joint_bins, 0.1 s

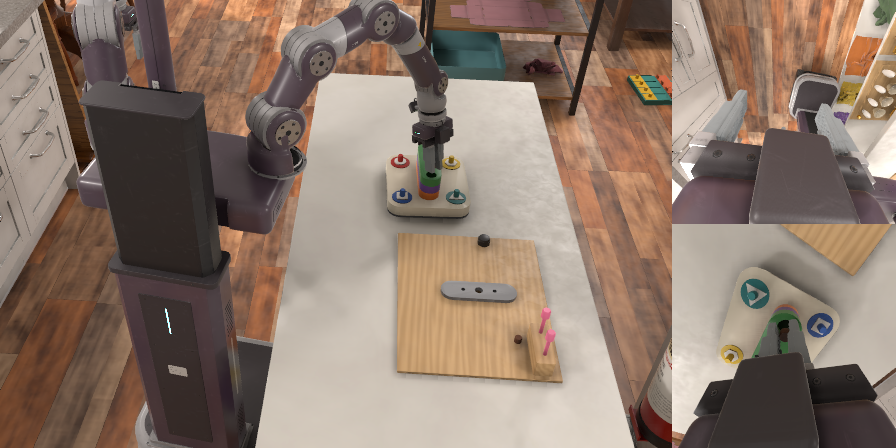R joints 46 31 29 86 -19 34 101, 325 -518 134, -11 -14 -98, -75 66 -1, 15. L joints 24 15 22 87 0 56 -24, 436 354 288, 0 0 -100, 0 -100 0, 94. Torso joints 734. Base. Camera -1220 -594 1219, 75 16 -64, 22 -98 1

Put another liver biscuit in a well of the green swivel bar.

128 131 128 126 130 129 126 34 128 128 128 128 128 128 128 255 128 128 128 128
